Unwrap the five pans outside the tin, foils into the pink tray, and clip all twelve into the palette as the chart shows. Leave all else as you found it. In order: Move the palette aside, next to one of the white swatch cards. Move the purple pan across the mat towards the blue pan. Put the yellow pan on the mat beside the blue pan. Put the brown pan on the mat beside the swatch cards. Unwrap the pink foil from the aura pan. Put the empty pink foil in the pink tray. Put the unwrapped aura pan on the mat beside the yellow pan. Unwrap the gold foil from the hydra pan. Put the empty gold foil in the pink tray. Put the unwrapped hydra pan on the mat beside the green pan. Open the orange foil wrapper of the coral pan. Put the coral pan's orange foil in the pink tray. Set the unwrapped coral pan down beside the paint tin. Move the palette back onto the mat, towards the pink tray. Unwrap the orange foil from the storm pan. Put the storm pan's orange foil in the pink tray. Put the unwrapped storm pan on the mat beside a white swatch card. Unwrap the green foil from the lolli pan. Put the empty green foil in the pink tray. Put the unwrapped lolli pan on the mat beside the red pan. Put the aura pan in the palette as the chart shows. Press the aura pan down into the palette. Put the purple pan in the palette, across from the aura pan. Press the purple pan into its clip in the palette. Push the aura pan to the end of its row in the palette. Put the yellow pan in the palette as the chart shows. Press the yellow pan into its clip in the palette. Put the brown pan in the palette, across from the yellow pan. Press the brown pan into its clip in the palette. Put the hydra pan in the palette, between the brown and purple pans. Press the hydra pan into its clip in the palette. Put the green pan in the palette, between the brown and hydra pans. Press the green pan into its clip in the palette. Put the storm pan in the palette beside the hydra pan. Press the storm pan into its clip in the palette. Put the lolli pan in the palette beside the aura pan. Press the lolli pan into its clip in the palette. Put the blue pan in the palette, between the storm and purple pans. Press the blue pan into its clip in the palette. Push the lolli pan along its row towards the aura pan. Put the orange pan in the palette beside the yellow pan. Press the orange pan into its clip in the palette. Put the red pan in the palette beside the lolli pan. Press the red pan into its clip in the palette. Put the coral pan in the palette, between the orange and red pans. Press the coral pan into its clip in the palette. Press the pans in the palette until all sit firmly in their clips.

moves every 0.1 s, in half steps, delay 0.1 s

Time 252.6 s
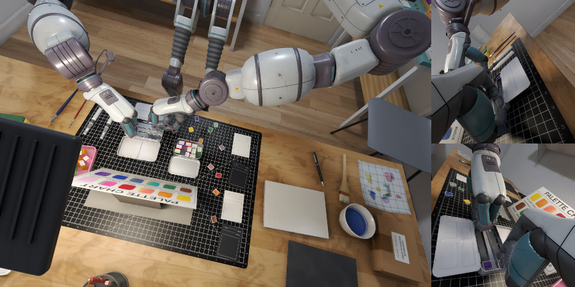C561 R458658341515598487574480435000t529554600i526560654m508554593e370630457 L481661347485595474599514496000t524452632i528434636m509444580e619565362

R504492500 Li501505497m500500499
R506482499 Li500504498
R506470499500498500500i499503500
R502470499i500502501
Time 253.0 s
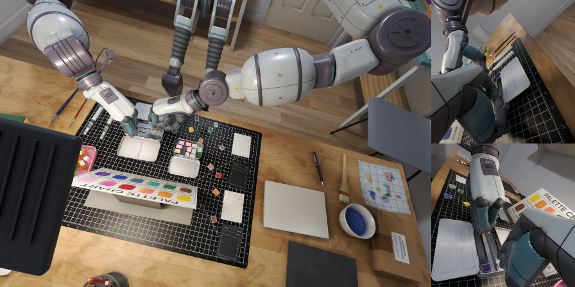C561 R458655341515598487574480435000t529554600i526560654m508554593e370629457 L481661347485595474599514496000t524451632i528434635m509444579e619565362

Ri500501500 Lt501498499m500500501
hold
Ri500499500
Ri500501500
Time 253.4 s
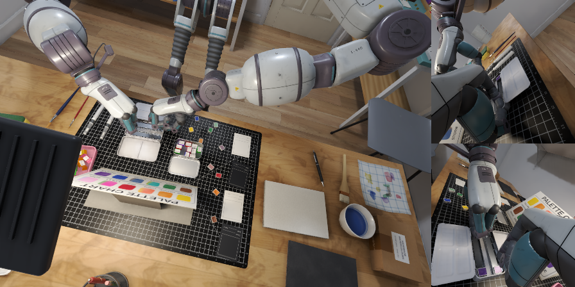C561 R458652341515598487574480436000t529554600i526560654m508554593e369628455 L481661347485595474599514496000t525452632i528434636m509444580e619565362

R490502503502494499500i499500500
R473506508502484499500i500499500
R465510508500482500500i500499500
R480512504
